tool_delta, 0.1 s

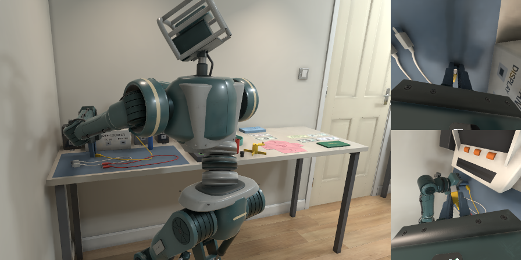R -371 246 1321, -70 63 -34, 34 71 62, 14. L -488 447 1226, 5 100 0, 5 0 100, 11. Base. Camera 460, 1 24 97, 100 -3 0

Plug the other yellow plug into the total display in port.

R500500500500500500487 L500500500500500500489 B500500500
